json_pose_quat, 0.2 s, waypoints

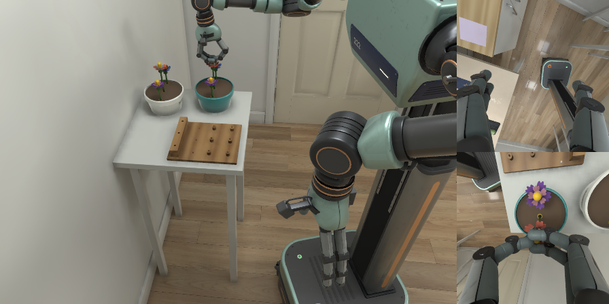R 414 -524 191, -13 4 -99, 94 -31 -13, 0, tips 0 -7 129, 12 1 128, -12 1 128. L 370 361 337, 0 0 -100, 0 -100 0, 126, tips 0 75 145, 12 -74 147, -12 -74 147. Base. Camera 586 713 931, -12 -71 -69, -98 19 -2
{"right": {"position": [0.414, -0.524, 0.191], "rotation": [0.053, -0.807, -0.586, 0.042], "gripper": 0.000, "thumb": [0.000, -0.007, 0.129], "index": [0.012, 0.001, 0.128], "middle": [-0.012, 0.001, 0.128]}, "left": {"position": [0.370, 0.361, 0.337], "rotation": [0.001, 1.000, 0.000, 0.000], "gripper": 0.126, "thumb": [0.000, 0.075, 0.145], "index": [0.012, -0.074, 0.147], "middle": [-0.012, -0.074, 0.147]}, "base": [0.000, 0.000, 0.000]}

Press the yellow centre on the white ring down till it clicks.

{"right": {"position": [0.411, -0.524, 0.178], "rotation": [0.056, -0.808, -0.586, 0.044], "thumb": [0.000, -0.006, 0.129], "index": [0.012, 0.003, 0.130], "middle": [-0.012, 0.002, 0.130]}, "left": {"position": [0.371, 0.361, 0.337], "rotation": [0.001, 1.000, 0.000, -0.001]}}
